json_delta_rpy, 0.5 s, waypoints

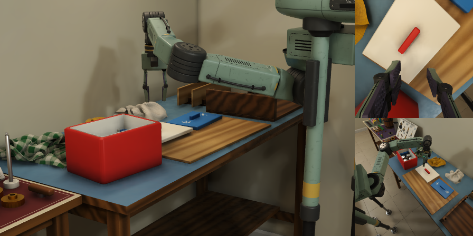R 723 126 168, -1 0 -100, -70 -72 0, 43. Base. Camera -694 1450 596, 68 -69 -25, -71 -70 -2

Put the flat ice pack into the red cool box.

{"arm": {"position": {"x": 45.4, "y": -178.0, "z": -51.5}, "rotation": {"roll": -0.1, "pitch": -0.2, "yaw": -25.1}, "grip": 0.33}, "base": {"forward": -0.2, "left": -0.1, "turn_left": 0.0}}
